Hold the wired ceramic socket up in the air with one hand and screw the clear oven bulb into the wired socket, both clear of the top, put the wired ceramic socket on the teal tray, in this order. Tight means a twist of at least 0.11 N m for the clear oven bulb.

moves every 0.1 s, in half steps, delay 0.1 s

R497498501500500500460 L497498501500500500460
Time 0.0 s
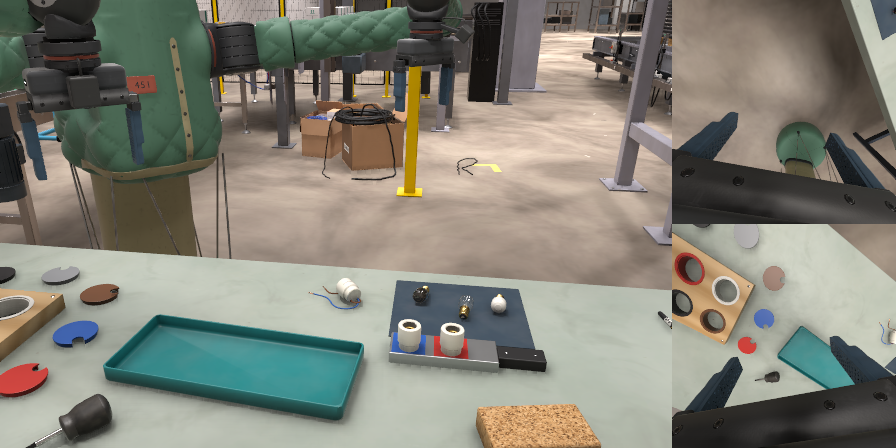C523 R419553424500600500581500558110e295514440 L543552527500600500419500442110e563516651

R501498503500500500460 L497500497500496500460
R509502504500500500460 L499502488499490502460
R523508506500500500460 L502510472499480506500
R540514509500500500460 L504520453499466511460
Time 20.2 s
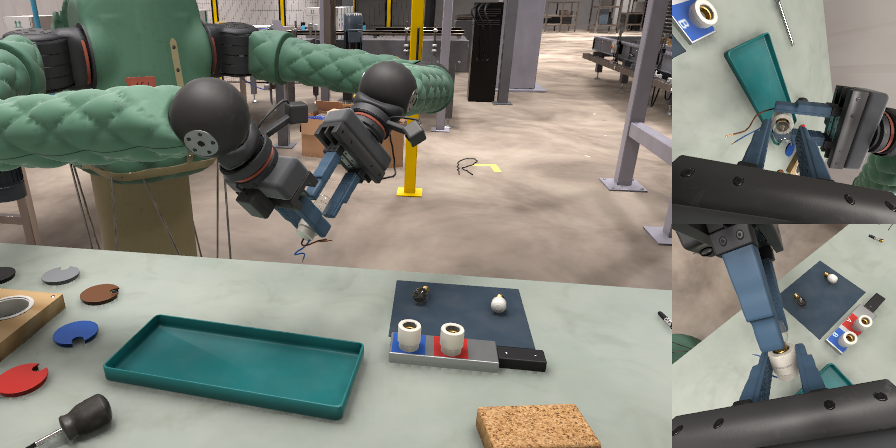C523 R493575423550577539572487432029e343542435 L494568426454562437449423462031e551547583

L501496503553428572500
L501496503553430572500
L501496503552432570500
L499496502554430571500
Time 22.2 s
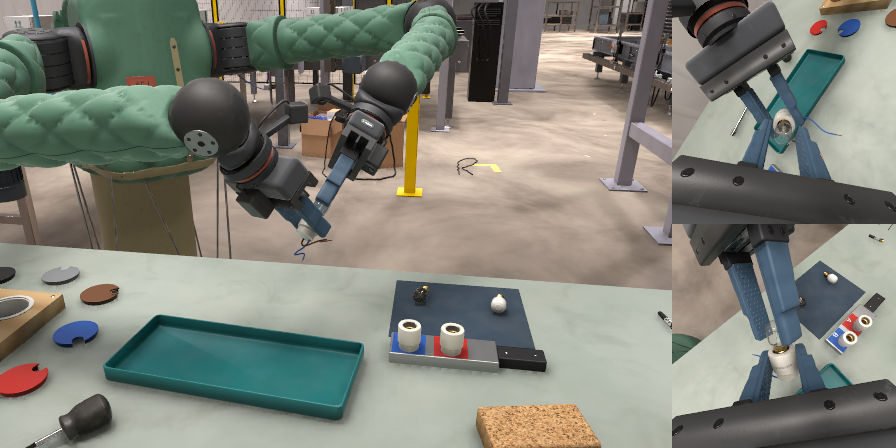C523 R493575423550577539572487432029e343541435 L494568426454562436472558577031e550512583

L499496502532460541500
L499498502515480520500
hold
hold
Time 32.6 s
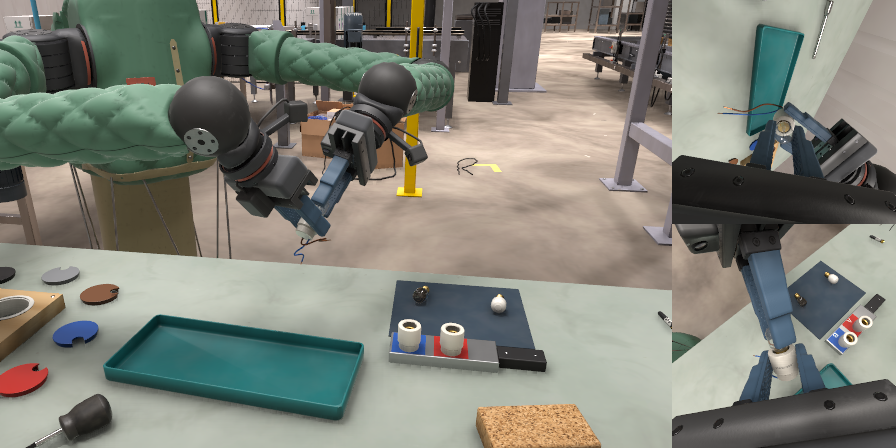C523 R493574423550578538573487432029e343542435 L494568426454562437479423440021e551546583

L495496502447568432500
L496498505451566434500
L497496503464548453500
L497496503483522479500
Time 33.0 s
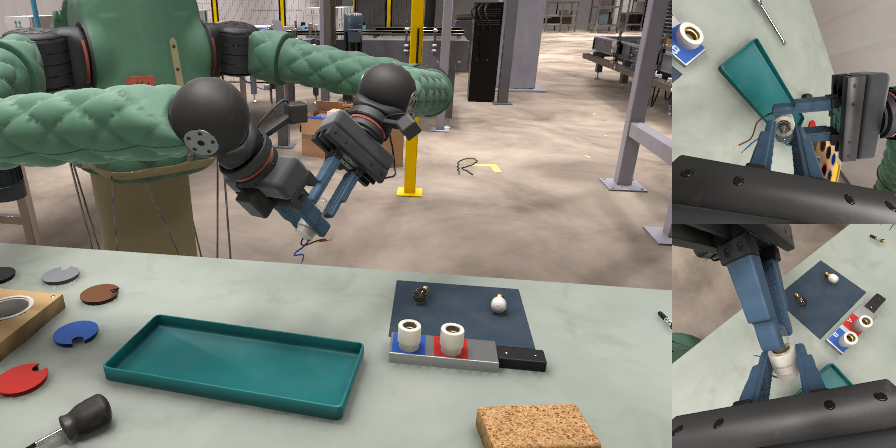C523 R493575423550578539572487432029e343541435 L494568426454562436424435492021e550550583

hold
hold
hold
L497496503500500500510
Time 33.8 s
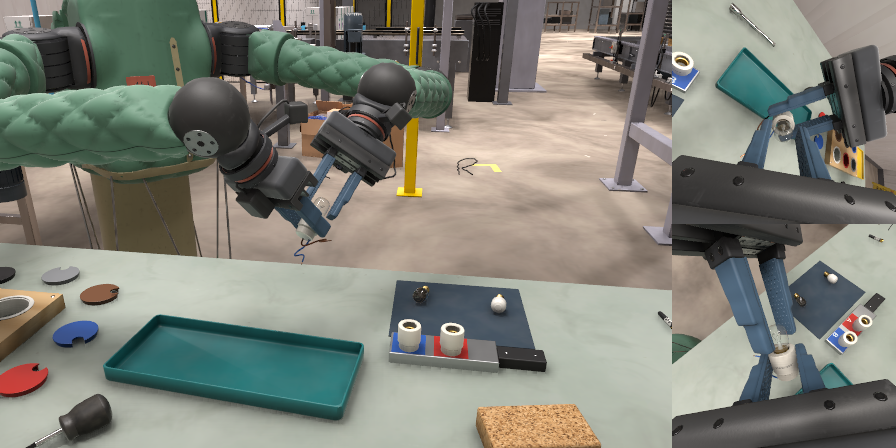C523 R493575423550577539572488432029e343541435 L494568426454562436418443504031e550550583

L498496504527466537500e494500489
L499498502544444558500
L499496502549434566500
L497496501551432567500e496490489
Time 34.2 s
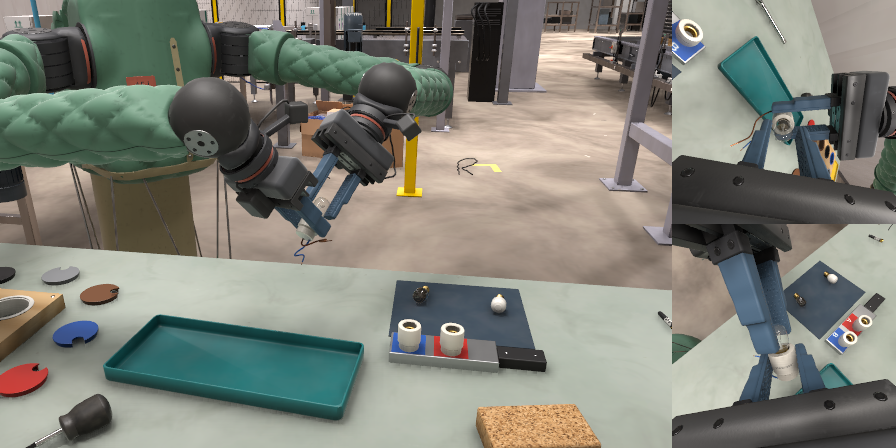C523 R493575423550577539572487432029e343541435 L494568426453562437435427477031e550549583

L499494502551434567500
L499496502550432569500
L498498504548434568500
L498496504551434567500e496484489
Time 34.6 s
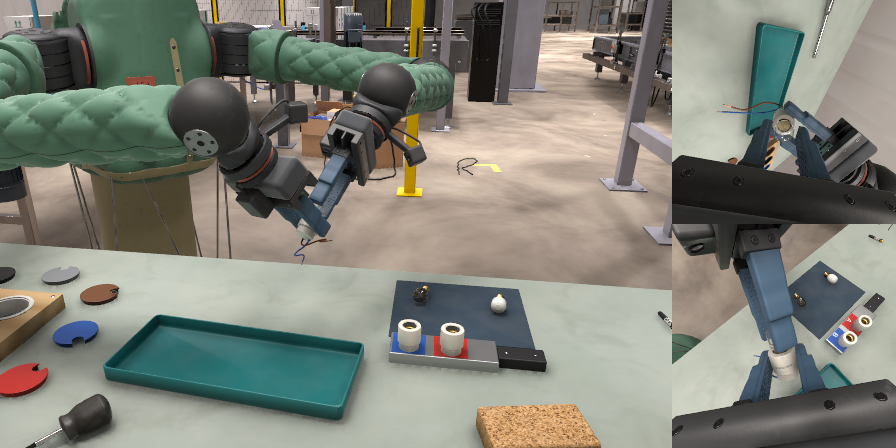C523 R493575423550577539572487432029e343542435 L494568425454562436497427432031e551545583

L501496503552432570500
L501494503551434567500
L498498504550432569500
L499498502552432570500
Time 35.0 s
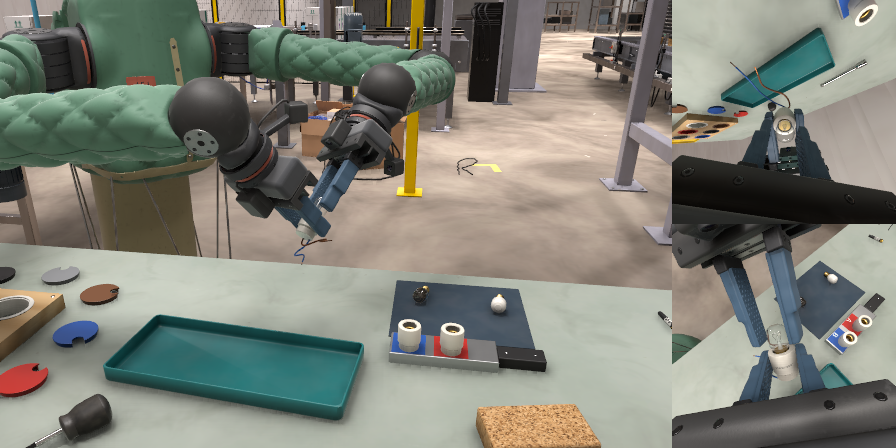C523 R493575423550577539572487432029e343541435 L494568426454562436559468426031e552540583

L499496502552432570500e494482484
L499496502551434567500
L498496504551434567500
L498496504551432567500
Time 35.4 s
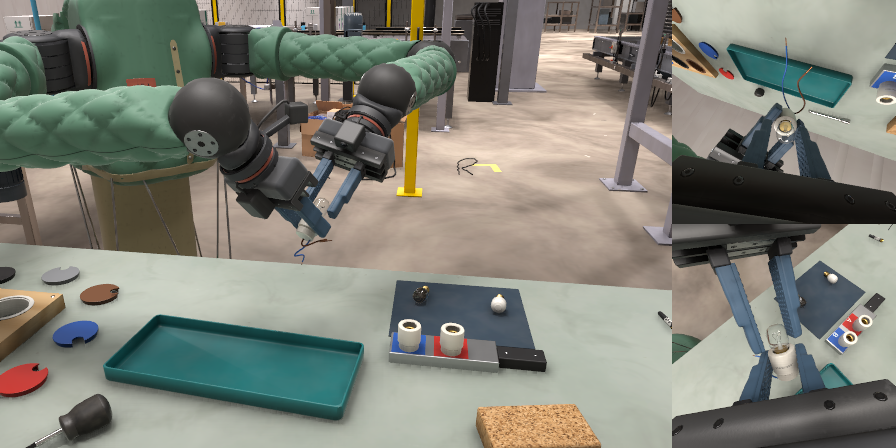C523 R493575423550577539572488432029e343542435 L494568425454562436588528463031e552535584

L498496504551432567500
L499496502551434567500
L499496502552432570500e492476483
L499496502551434567500
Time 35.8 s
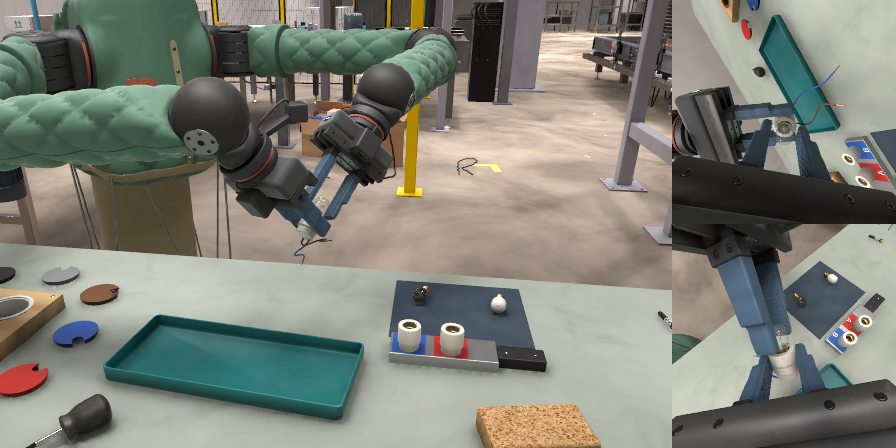C523 R493574423550577539572487432029e343542435 L493568426454562436566572522031e552528584

L498496504552432570500
L498500504551434567500
L499496502551434567500e487470481
L499494502553432568500
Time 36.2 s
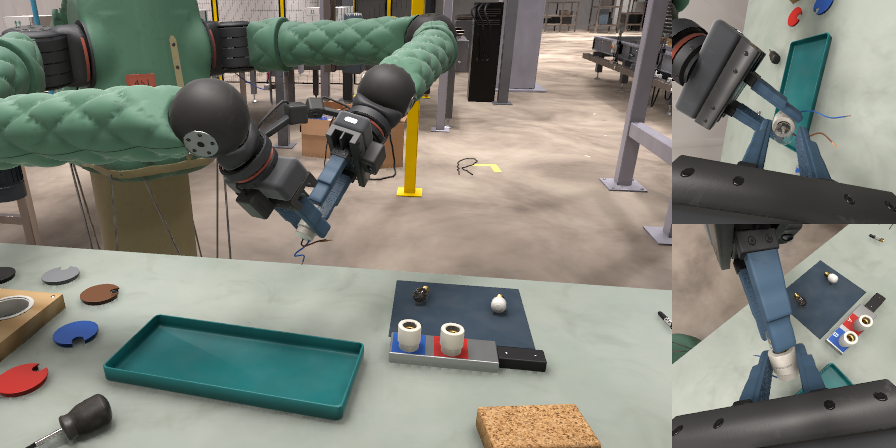C523 R493575423550577539572487432029e342541435 L493569426454562437507574567031e551520583

L498496504551434567500
L499492502543442559500
L499496502530460540500
L499498502514482517500
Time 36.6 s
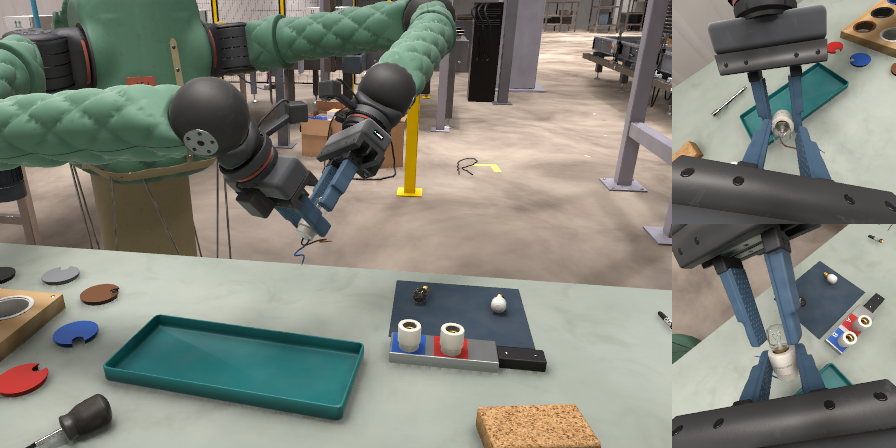C523 R493574423550577539572487432029e343541435 L493568426453562437444535575031e549510582

L500498504506494507500
L500498504
hold
L499496502499500497480
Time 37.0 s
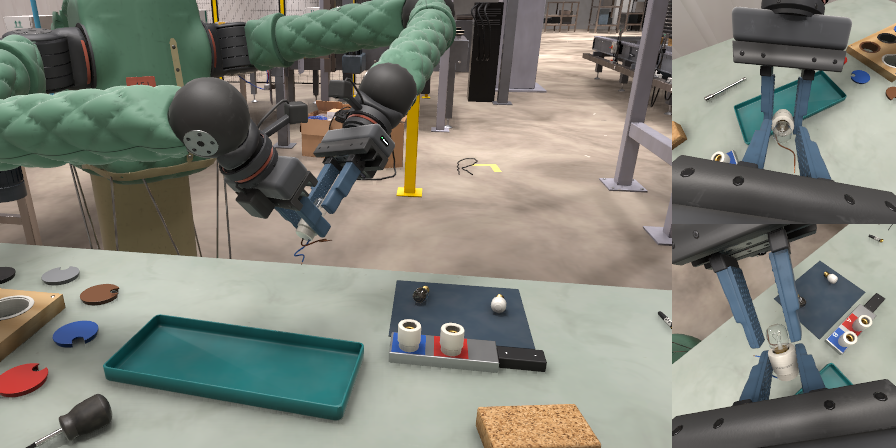C523 R493575423550577539572487432029e343542435 L494568426453562437435525572031e549508582

hold
hold
hold
hold
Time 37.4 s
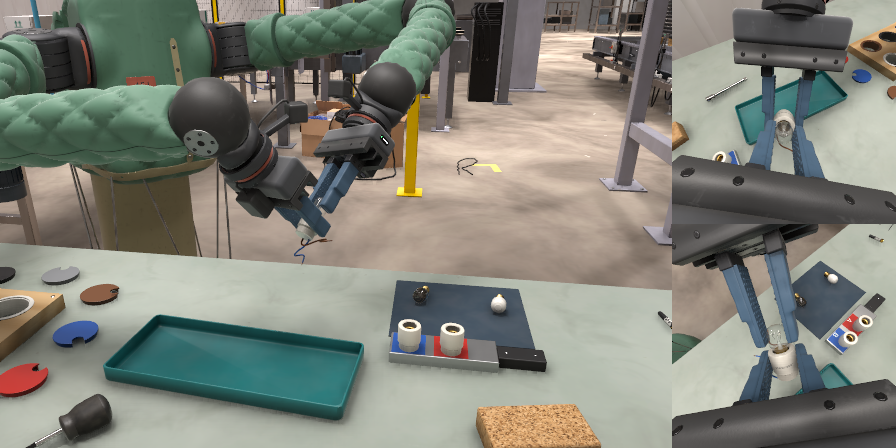C523 R493575423550577539572487432029e343542435 L494568426454562437435526572021e549507582

hold
L498498504493510490500
L497496503474536466500
L497498503456558442500
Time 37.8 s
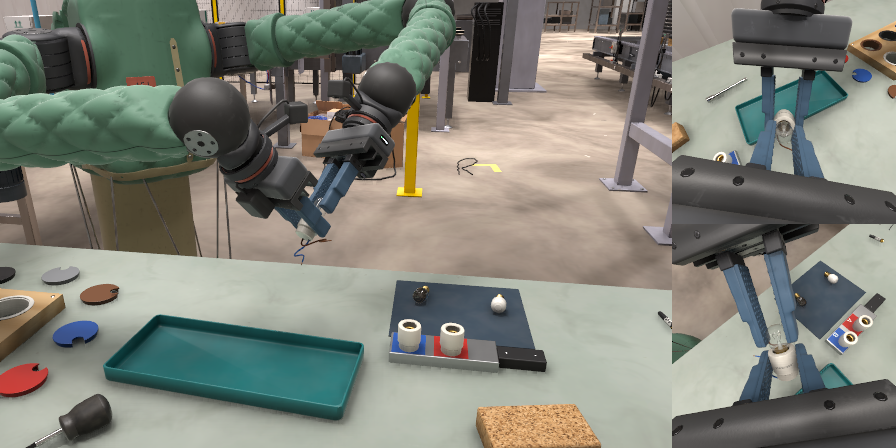C523 R493575423550577539572487432029e343542435 L494568425454562437438528573021e549508582

L498498504449566433500
L498498504448568430500
L497496503446568429500
L497496503447568429500
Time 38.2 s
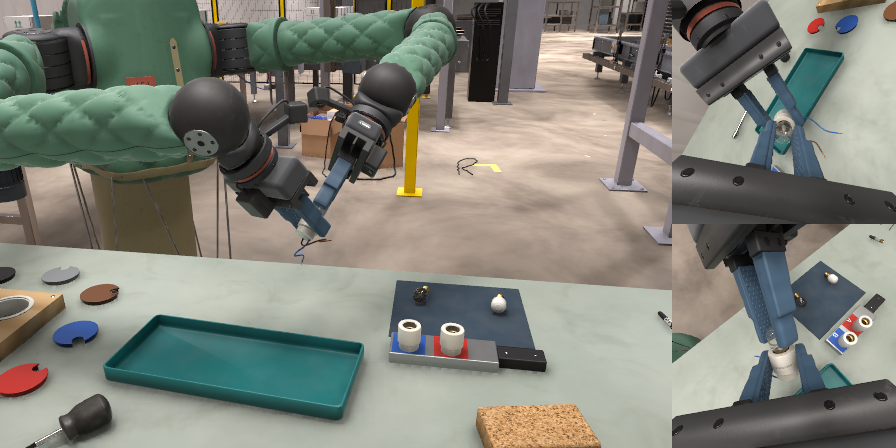C523 R493575423550578539572487432029e343542435 L494568426454562437493568573021e551518583

L497496503447568432500
L497496501447568432500
L499498502447570429500e497552488
L499496502447568432500
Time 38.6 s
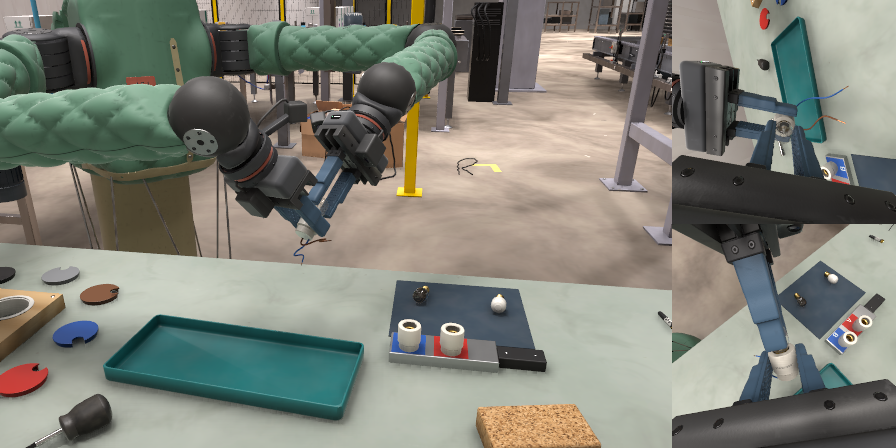C523 R493574423550578538572487432029e342541435 L494568426454562437558575531021e552527583

L497496503447568432500
L497496503447568432500
L497496503447566432500
L497496503446568431500
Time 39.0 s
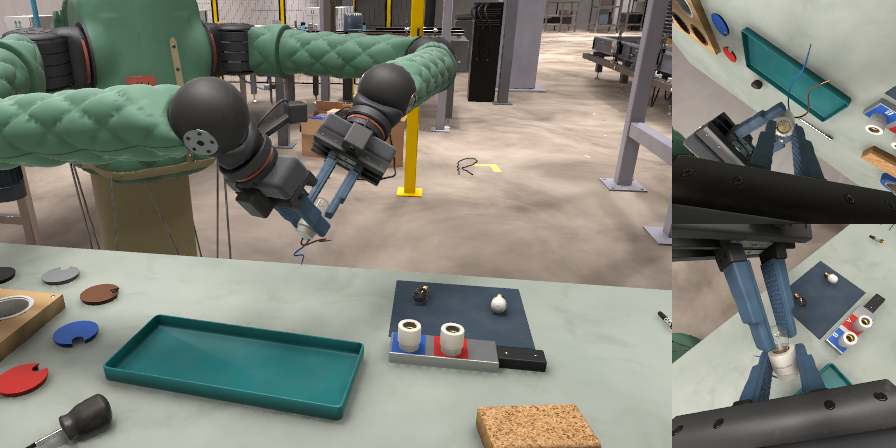C523 R493574423550577539572487432029e342541435 L494568426454562437588538472021e552534583

L497496503447568432500e491534485
L497496503448568430500
L497496503448568430500
L497494503447568429500
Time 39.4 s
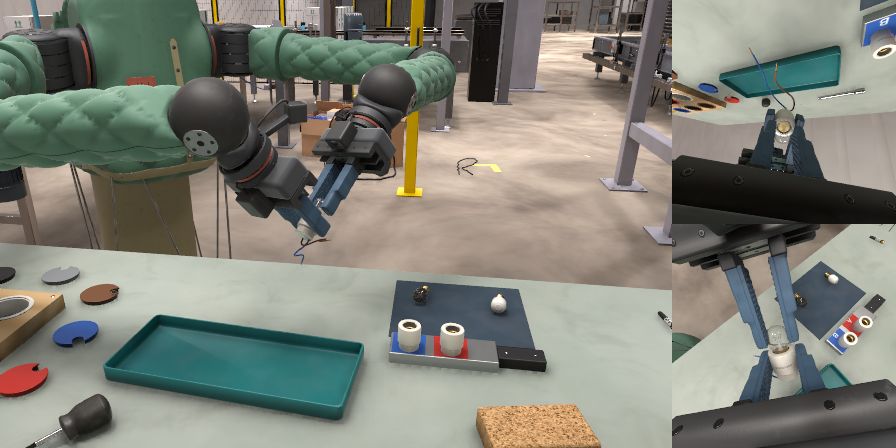C523 R493575423550577539573487432029e342542435 L494569426454562437567478429021e552539583

L497496503447568432500
L497496503447568432500
L497496503447568432500
L497496503447568429500e490524484
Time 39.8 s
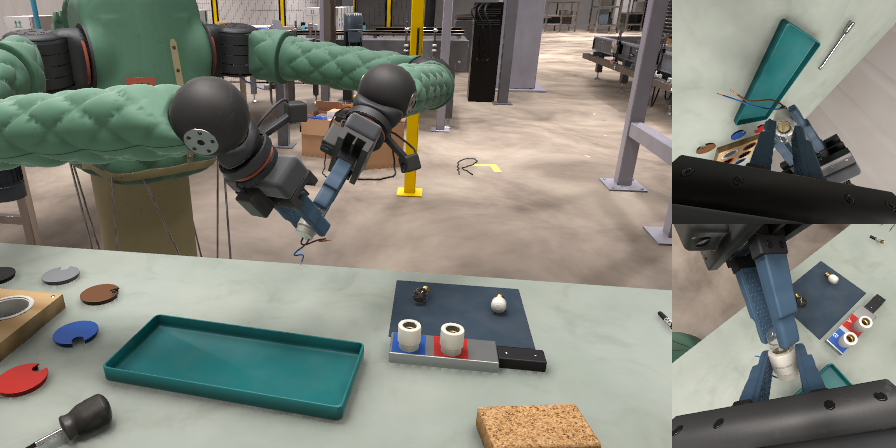C523 R493574423550578539573487433029e343542435 L494569425454562437506431428021e551545583

L495496502447568432500
L494496504452564436500
L494496504460552449500
L497496503468542459500
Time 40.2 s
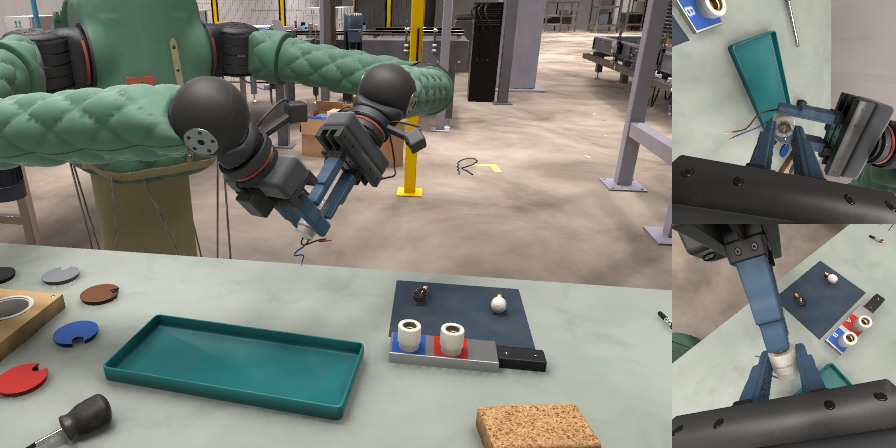C523 R493575423550578538572487432029e342541435 L494569425454562437443425468021e550548583

L497496503471538463500
L498496504476532467500
L499496502485518480500
L499494502
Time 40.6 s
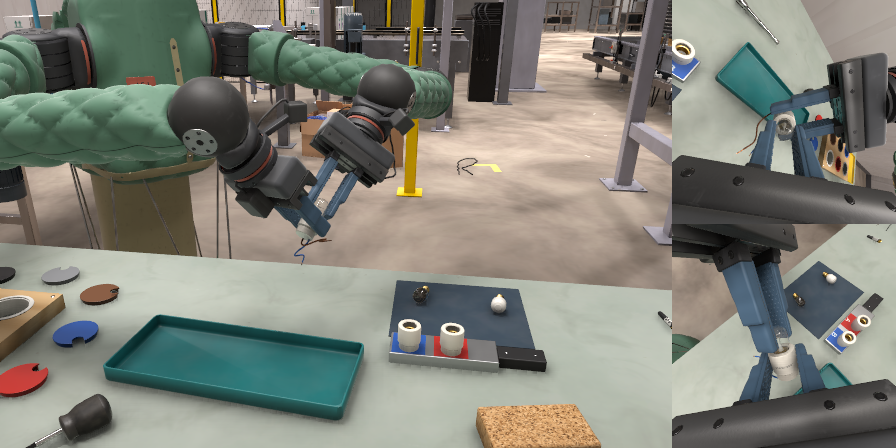C523 R493574423551577538572487431029e342541435 L493569426454562437420440500021e550551582

L497494501498502499500
hold
hold
hold
